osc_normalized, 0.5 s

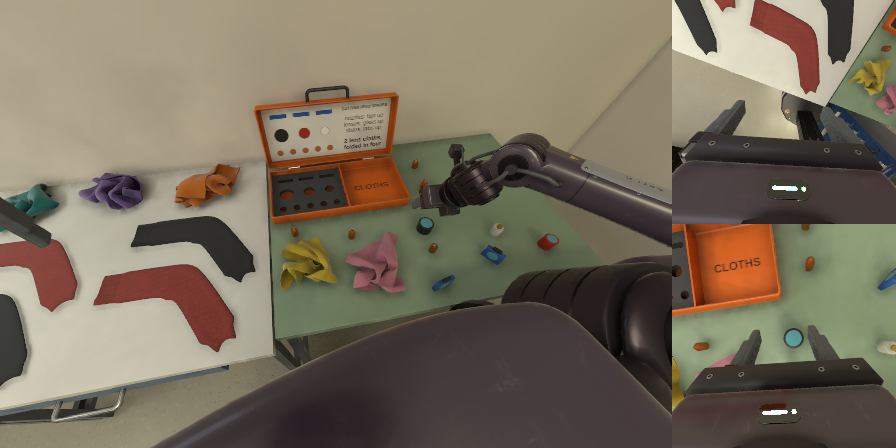R 406 -445 119, 47 -16 -87, -33 -94 0, 67. L 428 280 377, 0 0 -100, 2 -100 0, 110. Base. Head -26 54. Camera 119 -33 639, 52 -25 -81, -43 -90 0

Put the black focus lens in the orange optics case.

[-0.043, -0.077, -0.122, -0.004, 0.009, -0.022, -0.22, 0.000, -0.002, 0.000, 0.000, 0.000, 0.000, -1.00, 0.000, 0.000, 0.000, 0.000, 0.000]
